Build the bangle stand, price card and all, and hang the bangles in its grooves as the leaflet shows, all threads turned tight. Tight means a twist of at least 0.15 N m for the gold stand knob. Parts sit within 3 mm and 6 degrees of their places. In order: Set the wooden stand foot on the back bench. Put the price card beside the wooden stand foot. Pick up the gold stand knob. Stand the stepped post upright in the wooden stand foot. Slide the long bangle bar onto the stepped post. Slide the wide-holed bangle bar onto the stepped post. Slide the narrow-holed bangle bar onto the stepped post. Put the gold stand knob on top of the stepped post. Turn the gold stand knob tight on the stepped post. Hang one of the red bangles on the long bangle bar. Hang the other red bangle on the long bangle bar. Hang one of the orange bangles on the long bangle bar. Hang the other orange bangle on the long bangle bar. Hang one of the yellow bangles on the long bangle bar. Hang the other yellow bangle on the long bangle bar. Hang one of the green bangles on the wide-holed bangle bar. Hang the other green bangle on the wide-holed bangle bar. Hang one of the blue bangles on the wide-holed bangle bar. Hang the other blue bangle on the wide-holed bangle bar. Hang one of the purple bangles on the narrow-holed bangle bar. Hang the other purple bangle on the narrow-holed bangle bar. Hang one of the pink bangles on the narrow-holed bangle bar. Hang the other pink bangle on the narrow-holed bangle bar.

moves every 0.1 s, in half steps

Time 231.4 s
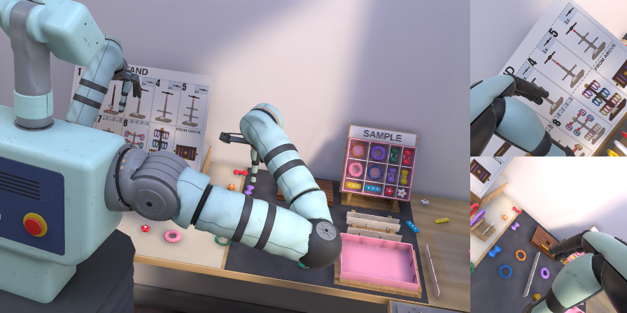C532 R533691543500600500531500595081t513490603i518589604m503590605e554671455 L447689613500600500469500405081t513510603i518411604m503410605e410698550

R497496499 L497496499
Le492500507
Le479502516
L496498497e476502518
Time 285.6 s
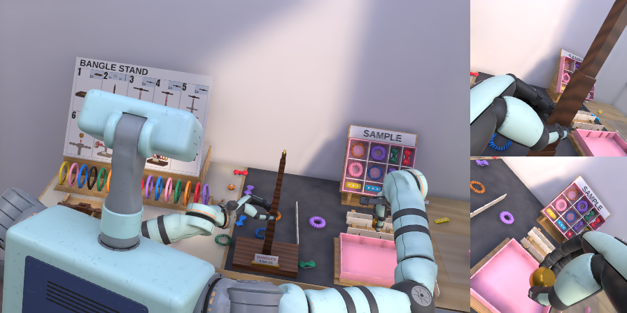C532 R608715530500600500515500599021t513523604i518556605m503556605e595688436 L545728548595529494491509401010t514474605i518451606m506452604e432737511

L496512499505502497500
L498512499
L498514499
L498516499
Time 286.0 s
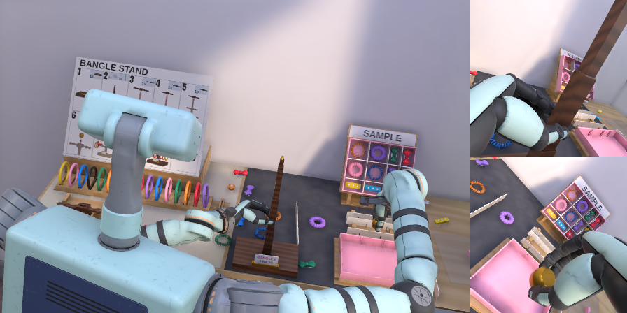C532 R608715530500600500515500599021t513523604i518556605m503556605e595688436 L545732548596528494491510401010t514474605i518451606m506452604e431738510

L498516499
L498508499
hold
hold
Lt502476491i499516494m499505498
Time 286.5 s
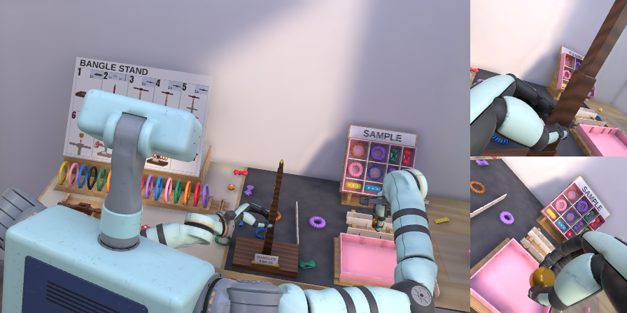C532 R608715530500600500515500599021t513523604i518556605m503556605e595688436 L545734548596528494491510401010t514474605i518451606m506452604e431739508

Lt500501500i500501500m500501500
Li500499500m500499500
Lt500501500i500499500m501499500
Lt500501499i500498499m500498499
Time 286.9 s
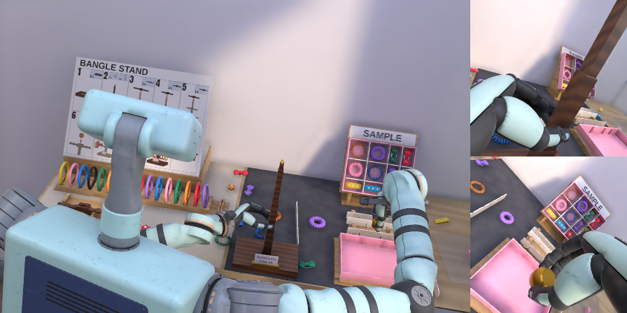C532 R608715530500600500515500599021t513523604i518556605m503556605e595688436 L545734548596528494491510401015t515477605i518449607m506450605e431739509

Lt500502499i500498499m500497499
Lt499506499i499490499m500491500
Lt499507500i500489500m499489501
Lt499505500i500492500m498492501
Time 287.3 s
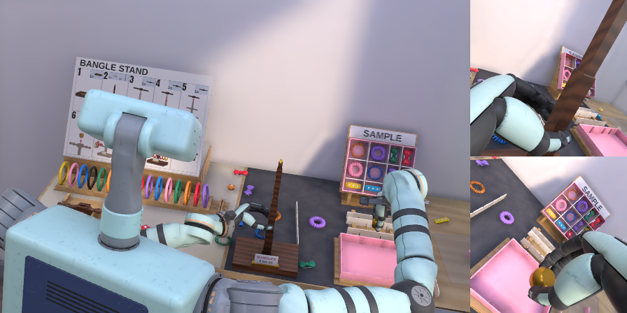C532 R608715530500600500515500599021t513523604i518556605m503556605e595688436 L545734548596528494491510401028t514482604i518441606m506442605e431739508

Lt499502501
Lt499500500
hold
L481492498t500503500i500497500m500496500
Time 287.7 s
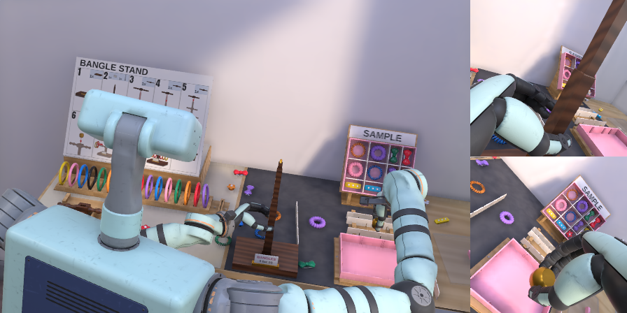C532 R608715530500600500515500599021t513523604i518556605m503556605e595688436 L545733548596528494491510401033t513484604i518438606m504438605e431739508

L450484498500496498500t500503500e458506504
L424478485500490500500
L408478469499480502500
L400474471498478509500
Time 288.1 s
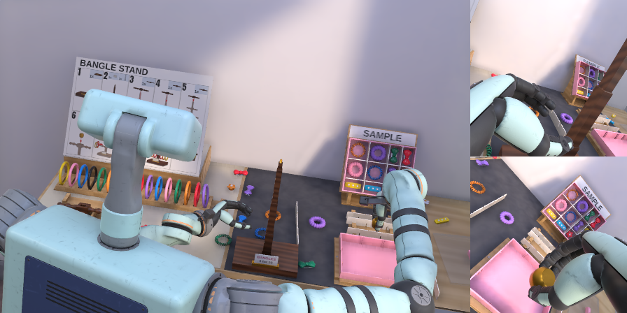C532 R608715530500600500515500599021t513523604i518556605m503556605e595688436 L528730544595530504501509400039t513486604i518435606m504435605e420744504

L398468488498484517500e441508488
L398468504498492525500e437486520
L399470516497498532500e435470537
L398476521500502533500e429462540
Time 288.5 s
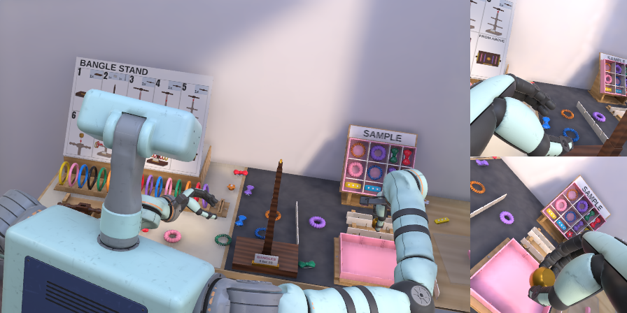C532 R608715530500600500515500599021t513523604i518556605m503556605e595688436 L505724546587549508504509400039t513487604i518435606m504434605e406742506

L396488521502502533500e417458533
L396504521505502530500
L398518523508504525500
L400530522510506522500
